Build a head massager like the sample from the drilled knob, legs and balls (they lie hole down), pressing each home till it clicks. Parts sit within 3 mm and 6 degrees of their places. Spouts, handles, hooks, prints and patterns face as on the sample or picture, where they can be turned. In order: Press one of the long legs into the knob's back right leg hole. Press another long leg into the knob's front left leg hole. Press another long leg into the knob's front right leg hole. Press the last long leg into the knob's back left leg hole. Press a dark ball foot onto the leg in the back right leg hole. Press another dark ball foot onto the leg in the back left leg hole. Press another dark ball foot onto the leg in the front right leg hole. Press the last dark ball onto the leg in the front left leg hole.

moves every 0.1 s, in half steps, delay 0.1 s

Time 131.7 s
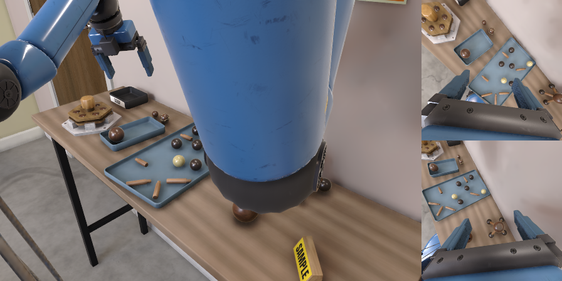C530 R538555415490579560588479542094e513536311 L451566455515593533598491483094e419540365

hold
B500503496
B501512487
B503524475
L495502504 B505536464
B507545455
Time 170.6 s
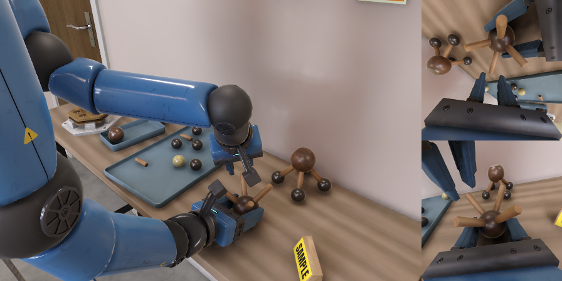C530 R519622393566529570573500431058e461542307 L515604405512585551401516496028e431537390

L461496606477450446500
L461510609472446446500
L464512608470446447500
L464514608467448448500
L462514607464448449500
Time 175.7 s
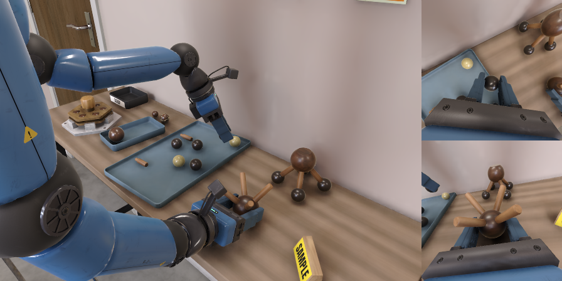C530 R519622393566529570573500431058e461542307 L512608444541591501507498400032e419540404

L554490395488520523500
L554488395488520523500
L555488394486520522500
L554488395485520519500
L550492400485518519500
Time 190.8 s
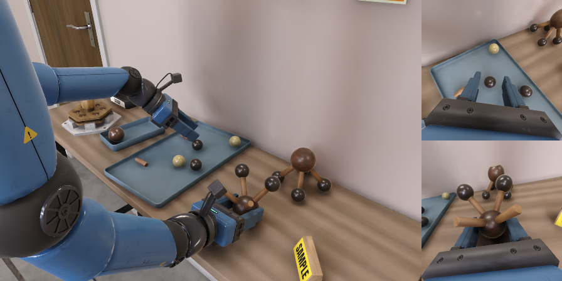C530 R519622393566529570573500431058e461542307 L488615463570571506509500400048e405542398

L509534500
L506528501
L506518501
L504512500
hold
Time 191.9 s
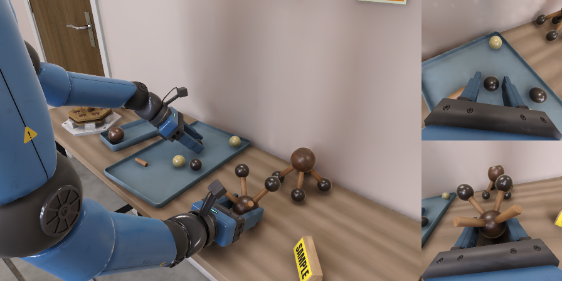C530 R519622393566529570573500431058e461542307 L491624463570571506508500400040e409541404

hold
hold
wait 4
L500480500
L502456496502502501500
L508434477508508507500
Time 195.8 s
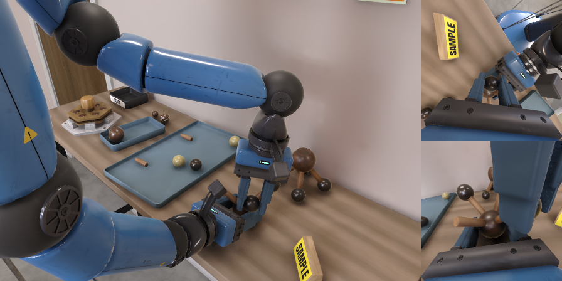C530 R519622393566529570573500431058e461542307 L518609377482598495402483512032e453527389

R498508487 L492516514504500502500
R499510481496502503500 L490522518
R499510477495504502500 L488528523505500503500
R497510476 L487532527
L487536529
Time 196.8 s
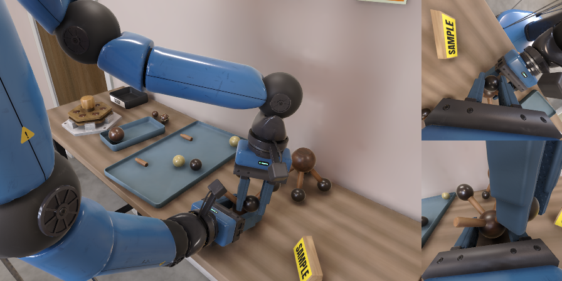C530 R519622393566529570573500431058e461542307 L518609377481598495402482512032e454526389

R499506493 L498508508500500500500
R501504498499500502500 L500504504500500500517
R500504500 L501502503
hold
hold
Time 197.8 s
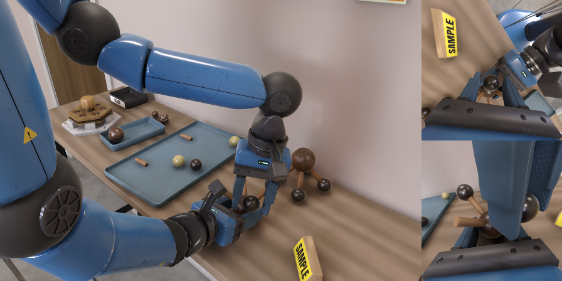C530 R519622393566529570573500431058e461542307 L518609378482598495402482511049e453527389

L492454532503476490500
L478454554503458481500
L464468571502444476500
L456486585501436473500
L453500591497432471500
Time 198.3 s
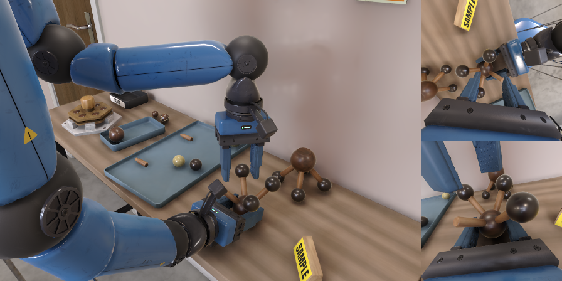C530 R519622393566529570573500431058e461542307 L513598391499600494403498476049e436536394

L452508592493430471500
L453512591488432471500
L455514592486434472500
L453518591481434472500
L453522591477436471500
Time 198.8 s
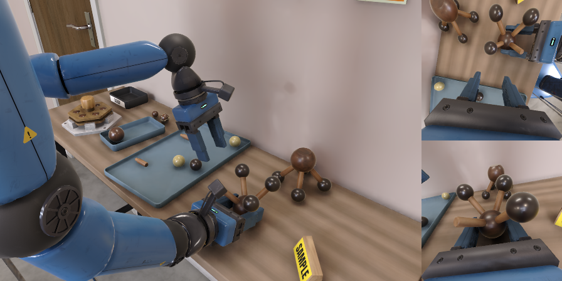C530 R519622393566529570573500431058e461542307 L499600416531595493440514422049e408542396

L456530585473440474500
L460538578472448476500
L470540559480462482500
L483538536488476489500
L491526516494488494500
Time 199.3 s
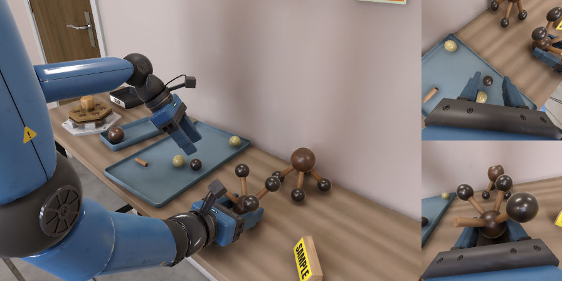C530 R519622393566529570573500431058e461542307 L489609436554584493485501401049e397542390

hold
hold
hold
hold
L504516500
L507532499
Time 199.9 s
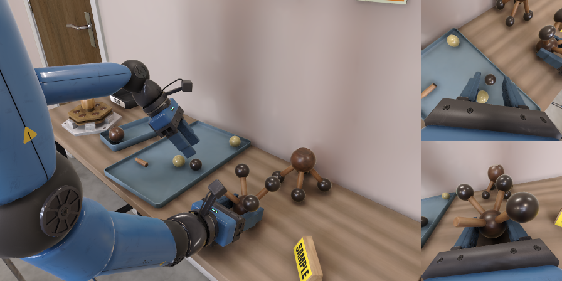C530 R519622393566529570573500431058e461542307 L488611437556583493488500401049e398542390

L510538499
L510540499
L507536499
L504528500
L504520500
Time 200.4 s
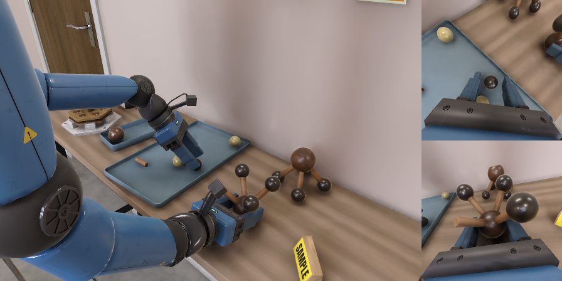C530 R519622393566529570573500431058e461542307 L490622437556583493488500401049e401542393

L503514499
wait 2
L500500500500500500460
L500500500500500500460
L500500500500500500460
hold
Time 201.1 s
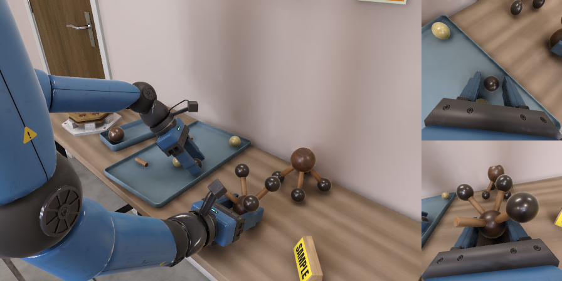C530 R519622393566529570573500431058e461542307 L491625437556583493488500401049e403542395

hold
L502500501500500500462
hold
hold
hold
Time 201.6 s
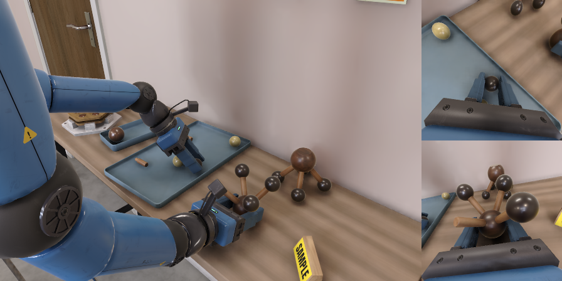C530 R519622393566529570573500431058e461542307 L491625437556583493488500401031e403542395

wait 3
L501480498502502501500
L501458494504508502500
L502444479512528502500
L506440460524550502500
L509454446531568501500
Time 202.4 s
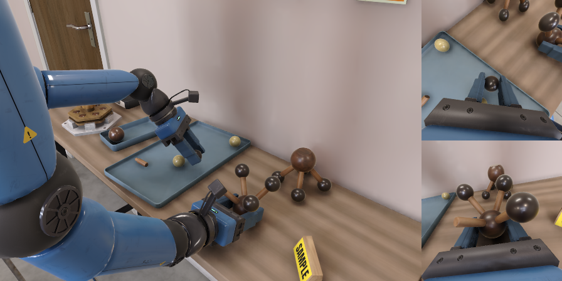C530 R519622393566529570573500431058e461542307 L491615434553584491473507404031e400542393

L508474439533578502500
L510484439534580500500
L509486441530580498500
L508488439529582497500
L508488439528584495500
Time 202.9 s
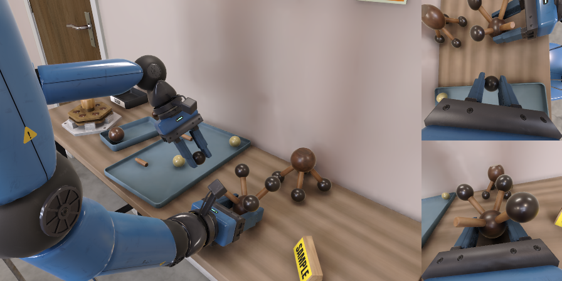C530 R519622393566529570573500431058e461542307 L494608417543589483417532455031e398542392

L510486439524584493500
L510486439523582492500
L508488439521584491500
L507488440520584488500
L512492445516578488500
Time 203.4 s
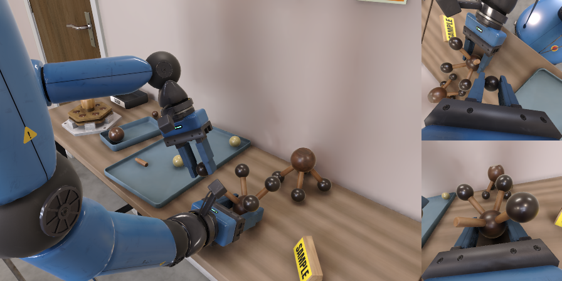C530 R519622393566529570573500431058e461542307 L496605400532591473416540536031e400542394

L514498449513570489500
L518506462509554491500
L519510478506534494500
L512508491502516496500
hold
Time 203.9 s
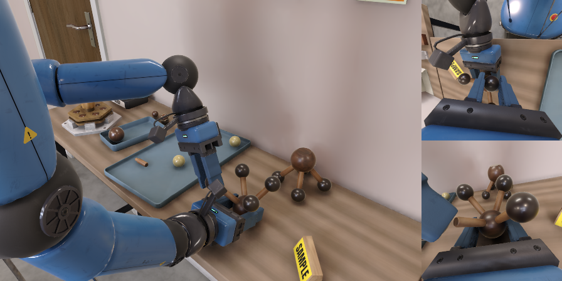C530 R519622393566529570573500431058e461542307 L500605389525592468449540576031e407542396

hold
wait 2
L504502500
L506502501
L508504502
L508506502
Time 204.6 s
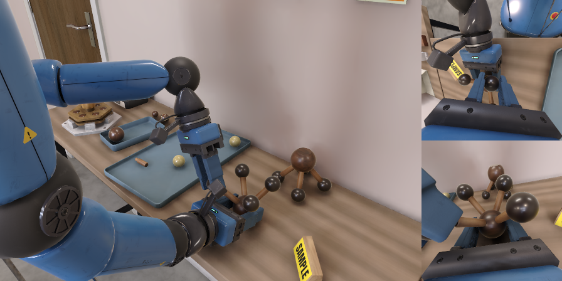C530 R519622393566529570573500431058e461542307 L501606389525591468449540576031e408542396

L507508499
L507508499
L508510502
R496504498 L510510503
R495504497499498502500 L509510500501500498500
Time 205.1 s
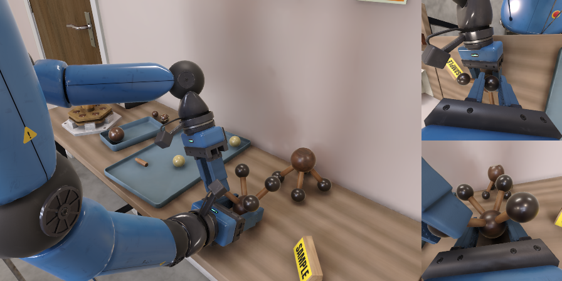C530 R519622393566529570573500431058e461542307 L503608389524591468449540576031e411542396

R490506497 L509512500
R487506495 L512514502502498496500
R483508493498496504500 L515518501
R481508492 L518522501
L520524502
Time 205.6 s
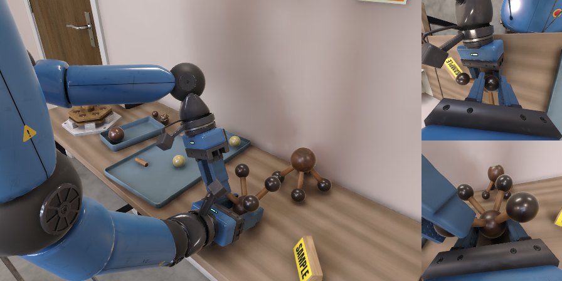C530 R519622393566529569573500431058e462542307 L504609389525591468449541576032e411542396

hold
hold
hold
R487506495 L512514502503498499500
R491506495499498502500 L508510502
R495504497 L506504501500500500500
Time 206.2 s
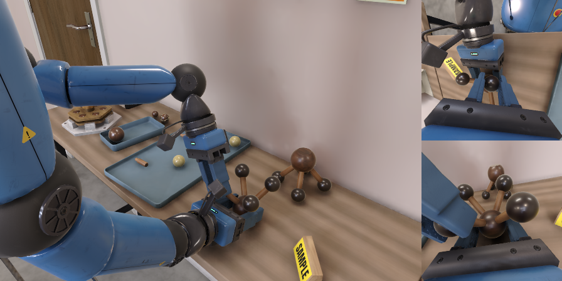C530 R519622393566529570573500431058e461542307 L504609389525591468449541576031e412542396

R499504497 L504502502500500500517
R501504498499500502500 L502500501
L502500501502500501500
hold
hold
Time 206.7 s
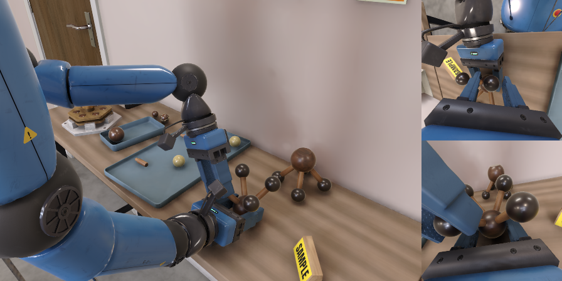C530 R519622393566529570573500431058e461542307 L504609390525591468449541576048e412542396

hold
R498504499497500501515 L499498502
R498502499 L494484506
R498500499 L489464512500500500512
L474444518
L460430519
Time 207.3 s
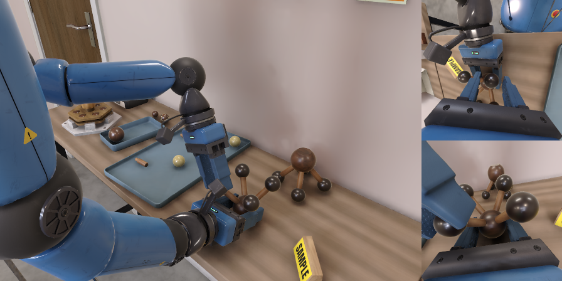C530 R519622393566530569573500431058e461542306 L503605391525591468449540576048e410542396

R500498500 L445428513
L438434510
L447450505
R499500497 L464466503
R487498486 L483484502
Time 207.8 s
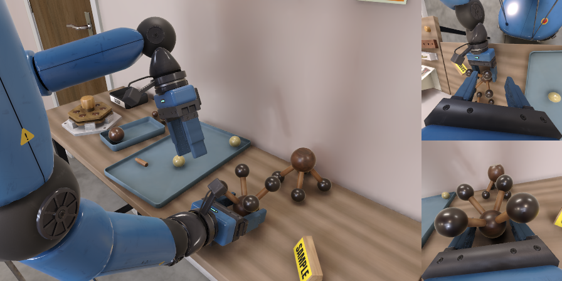C530 R519622393566530569573500431073e461542306 L489587395525591468449540576060e398542394

R475494471
R460482451
R449470434
R449464418
R454464409
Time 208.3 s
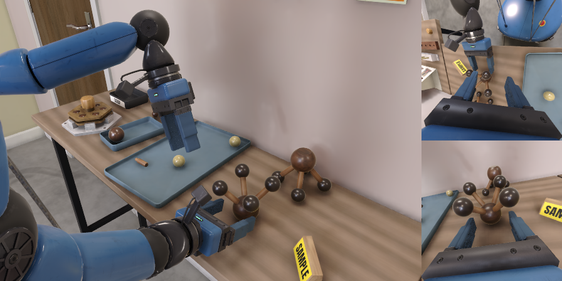C530 R511618383566530569573500431073e456541291 L487586395524591468449540576060e396542393

R458482409
R465502417 L500500500
R473514437
R482518458
R491512479
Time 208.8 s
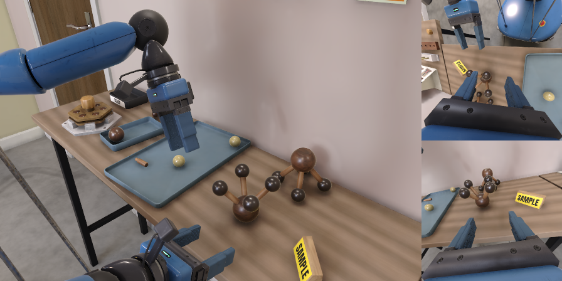C530 R500615360565530569573500431073e456535269 L487585395525591468449540576060e396542393

hold
hold
hold
hold
hold
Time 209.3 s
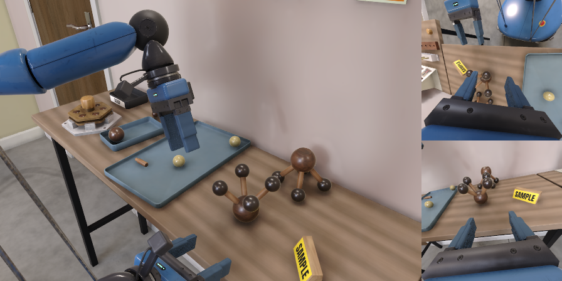C530 R499617357566530569573500431073e459535268 L487585395525591468449540576060e396542393

L500498500
hold
hold
L498500499
hold
hold
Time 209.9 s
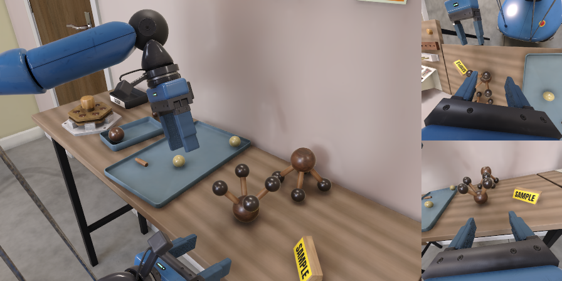C530 R499617357566530569573500431073e459535268 L487585395524591468449540576060e396542393

hold
hold
hold
hold
R500500500
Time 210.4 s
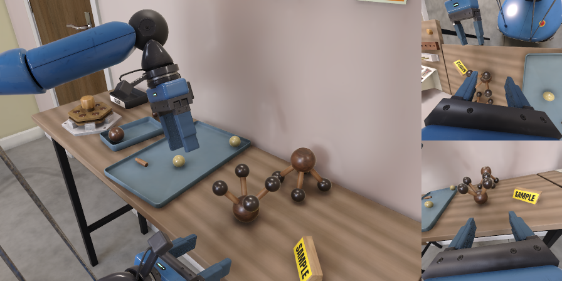C530 R499617357566530569573500431073e459535268 L487585395524591468449540576060e396542393

hold
hold
hold
hold
hold
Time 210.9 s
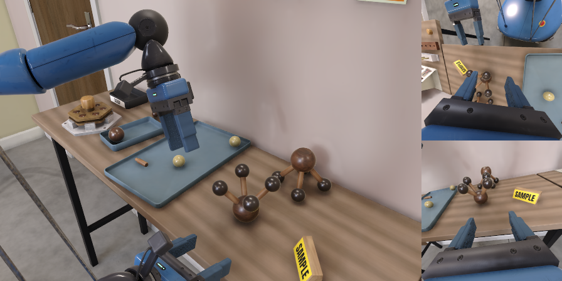C530 R499617357566530569573500431073e459535268 L487585395524591468449540576060e396542393

done
